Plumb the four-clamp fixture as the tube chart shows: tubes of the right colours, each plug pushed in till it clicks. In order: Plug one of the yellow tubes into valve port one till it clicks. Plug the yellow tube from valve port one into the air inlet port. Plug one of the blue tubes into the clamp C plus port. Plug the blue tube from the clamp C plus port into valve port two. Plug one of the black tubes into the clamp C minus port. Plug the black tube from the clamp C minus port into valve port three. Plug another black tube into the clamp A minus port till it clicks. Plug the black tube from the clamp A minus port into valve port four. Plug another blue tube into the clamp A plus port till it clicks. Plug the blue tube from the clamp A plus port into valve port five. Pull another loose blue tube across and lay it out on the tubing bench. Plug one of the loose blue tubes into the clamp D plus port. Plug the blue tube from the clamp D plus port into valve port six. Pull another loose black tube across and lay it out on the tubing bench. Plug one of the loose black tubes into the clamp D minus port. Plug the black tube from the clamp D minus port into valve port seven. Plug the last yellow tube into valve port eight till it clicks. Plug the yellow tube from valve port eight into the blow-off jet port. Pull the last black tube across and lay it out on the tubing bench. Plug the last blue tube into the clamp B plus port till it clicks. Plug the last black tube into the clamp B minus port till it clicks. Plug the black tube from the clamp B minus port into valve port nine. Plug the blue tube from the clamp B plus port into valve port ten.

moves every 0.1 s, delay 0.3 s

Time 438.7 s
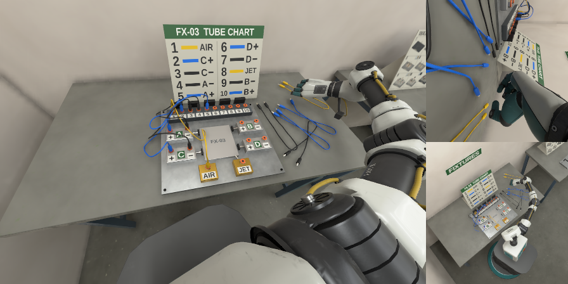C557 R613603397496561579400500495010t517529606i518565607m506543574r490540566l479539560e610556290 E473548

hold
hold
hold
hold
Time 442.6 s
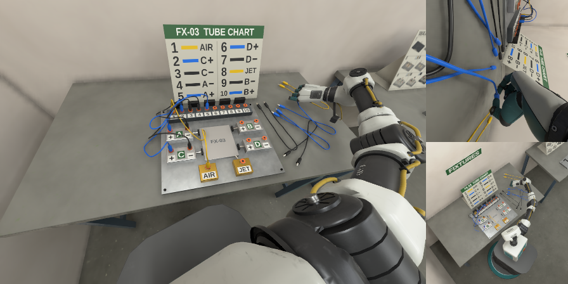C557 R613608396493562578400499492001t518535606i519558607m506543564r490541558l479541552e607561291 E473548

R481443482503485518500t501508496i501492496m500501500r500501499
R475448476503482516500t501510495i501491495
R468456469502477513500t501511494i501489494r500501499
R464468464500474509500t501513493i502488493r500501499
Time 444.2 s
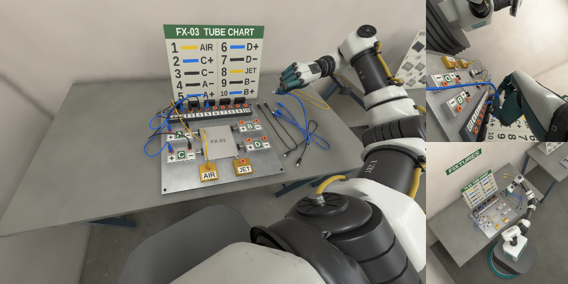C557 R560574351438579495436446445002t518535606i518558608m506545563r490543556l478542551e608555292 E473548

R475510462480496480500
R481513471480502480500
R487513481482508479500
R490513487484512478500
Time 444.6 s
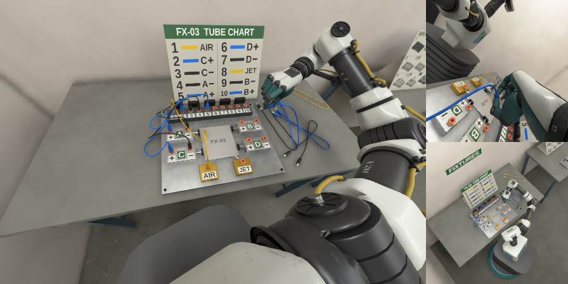C557 R549576335461586468429450450002t518535606i518558608m506545563r490543556l478542551e608556292 E473548

R492512491486513477500t501515492i503487492
R492513492487514477500t501516491i503485491
R493514493488515478500t501514492i503487492
R495516493490515480500t500512493i502488493m500500499l500500499
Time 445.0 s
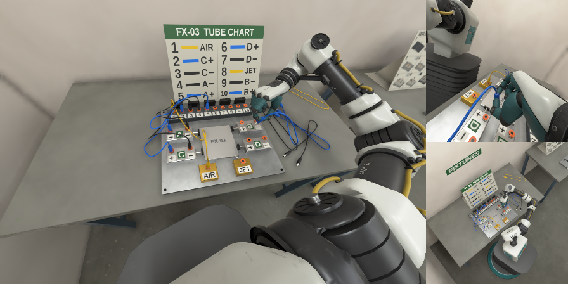C557 R544583327485584447409467474002t518535606i518558608m506545563r490543556l478542551e608559291 E473548

R496518494492513483500t501514492i503487492
R497521495494510487500t501515491i503486491
R498522497497508492500t501516491i503485491
R499518499499505496500t501512494i503489493
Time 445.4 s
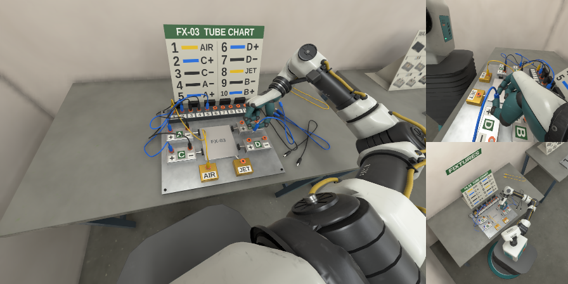C557 R542590324496577437400492497002t517535606i518558608m506545562r490543556l478542551e609558290 E473548

R499510499500503499500t501509495i502491494
R499503499t501508496i500491495
Rt501506497i497493496
R500499499i499493496
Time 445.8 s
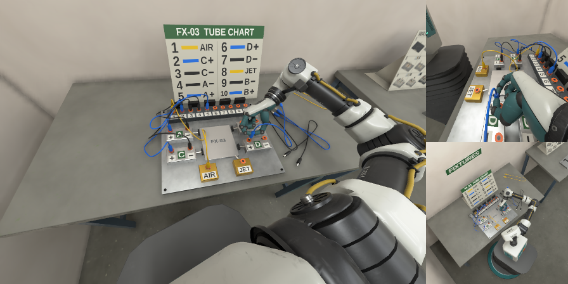C557 R542598323497575434400500505001t517536606i522558608m506545562r490543556l478542550e610559289 E473548

Rt502507497
hold
hold
hold
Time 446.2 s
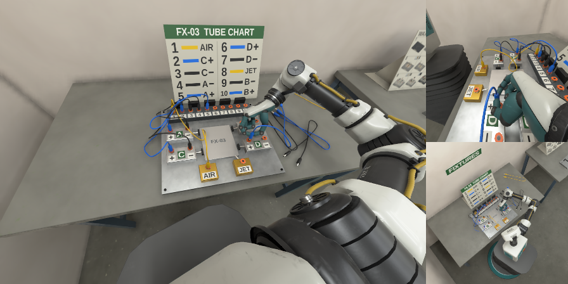C557 R542598323496575434400500505002t516535606i518558608m506545562r490543556l478542550e610559289 E473548

hold
R500499500
hold
hold
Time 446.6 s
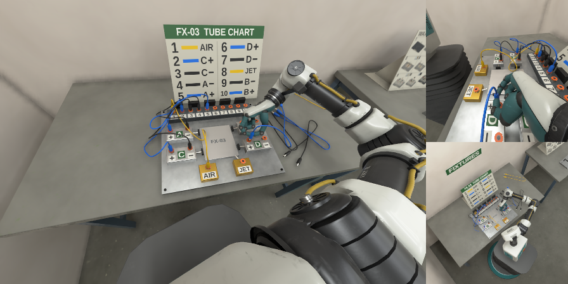C557 R542598323496575434400499505002t517535606i519558608m506545562r490543556l478542550e610559289 E473548

hold
R500498500504500500500
R500499502507500501500
R501501501506500501500
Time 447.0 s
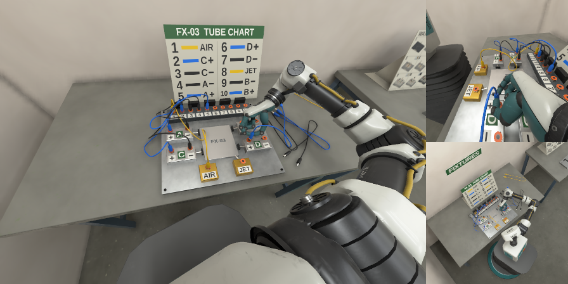C557 R542599324496575434400500505002t517535606i519558608m506545562r490543556l478542550e610559289 E473548

R500503500
R499502499
R499500499
hold
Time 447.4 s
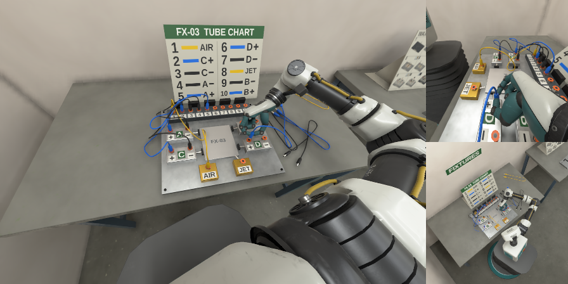C557 R542600325496580440400498505002t517535606i519558608m506545562r490543556l478542550e611554289 E473548

hold
hold
R500499499
R500500499
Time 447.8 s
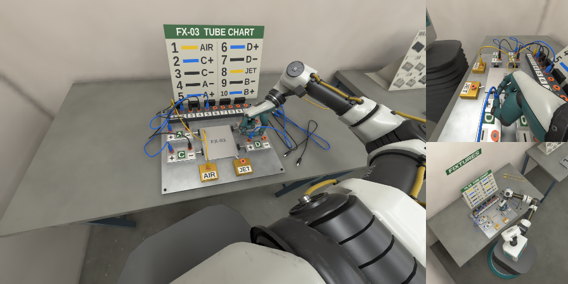C557 R542600325495580440400498505002t517535606i519558608m506545562r490543556l478542550e611554289 E473548

R499501499
R499502499
R499501498
R499500498
R500500498
R501500499
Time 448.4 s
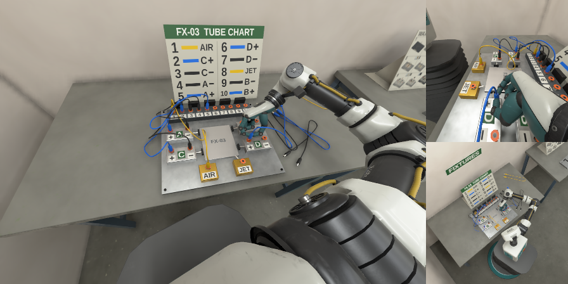C557 R542601325495580440400498505002t517535606i519558608m506545562r490543556l478542550e611556289 E473548

Rt500505498i500496499
R499499499t500504498i500496499m500500501
R498500499t500500503i500499503m500499512r500497511l501497509
Rt500501502
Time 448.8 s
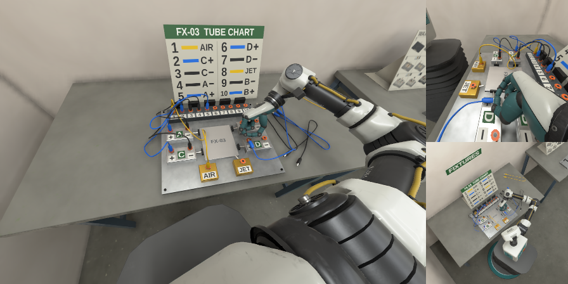C557 R543602325495579440400498505000t518540604i520552605m506545562r490543556l478542550e611556288 E473548

Rt500502502i500499502
Rt500504498i500497498r500500502
Rt501505497i501495497m500500497r500500497l501500497
R499493499500499501500t501503497i501496497m500500498r500500498l501500498
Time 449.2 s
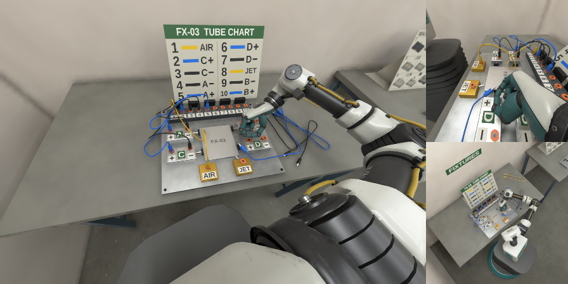C557 R542602325495579439400498505000t518540606i519552608m506543571r490540564l479539557e611557288 E473548

R499481499500496503500t500497499i500503499
R498468501503493502500t500491501i499510500m500500502r500500502l500500501
R496457504508493498500t500488502i498513501l500501503
R495457505512495494500m500500502l500500501
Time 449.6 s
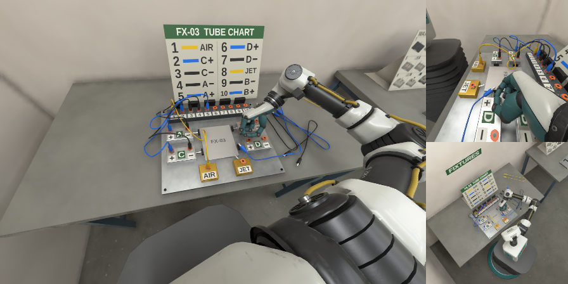C557 R542602325495579439400498505000t518541606i520552607m506544572r490540564l479538557e610557289 E473548

R495466505512498493500t500495500l500500501
R496479504510500494500
R497490502
R499496500
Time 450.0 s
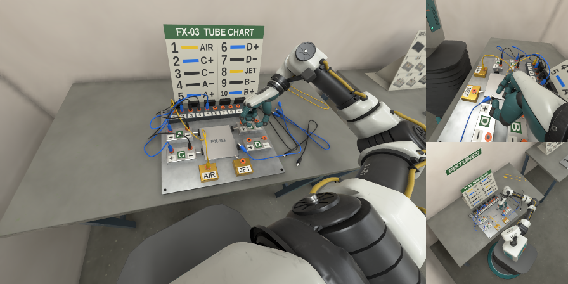C557 R541587327502585447400500496008t518530607i518564608m506544573r490540566l479539559e609557291 E473548

hold
hold
hold
B492501492
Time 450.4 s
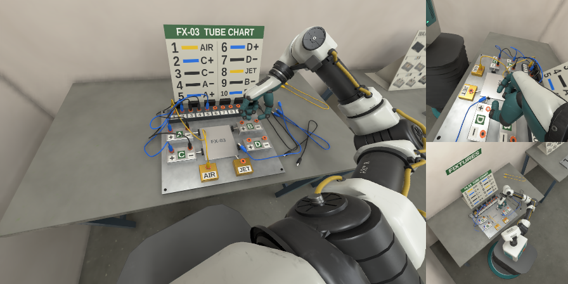C557 R541582329506589455400505496010t518529607i518565608m506544574r490540566l479539559e608558293 E473548

B478504476
B463507460
B453509448
B448511443
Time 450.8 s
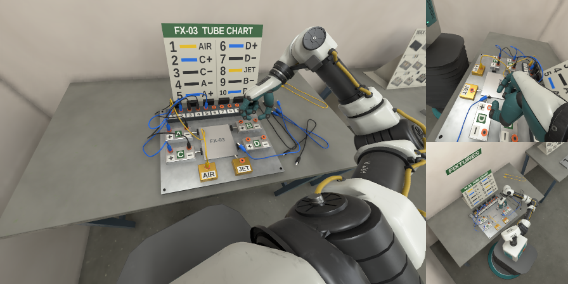C557 R541583328507589454400505496010t518529607i518565608m506544574r490540566l479539559e609557289 E473548

B449511444
B456509452
B469506465
B486502483
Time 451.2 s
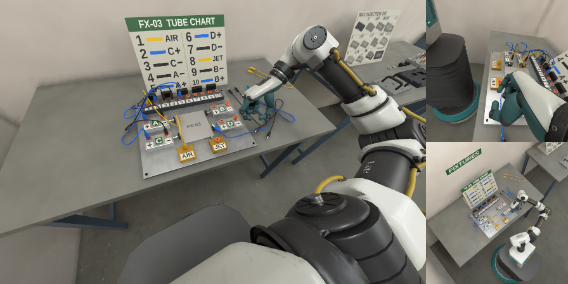C557 R540582328506589455400505496010t518529607i518565608m506544574r490540566l479539559e605556297 E473548

hold
hold
hold
hold
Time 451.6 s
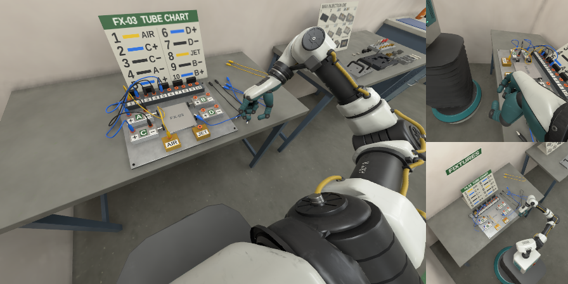C557 R540582330506589455400505496010t518529607i518565608m506544574r490540566l479539559e607559294 E473548

hold
hold
hold
hold
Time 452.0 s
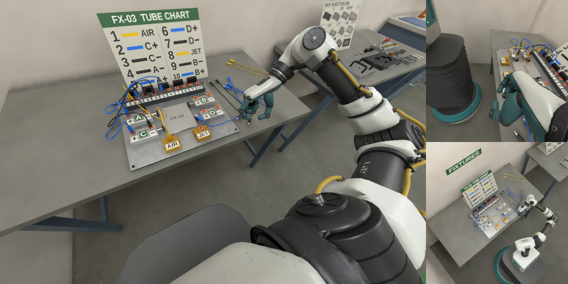C557 R541582329506589455400505496010t518529607i518565608m506544574r490540566l479539559e608558293 E473548

hold
hold
R498494501504502497500
R496491505509504494500
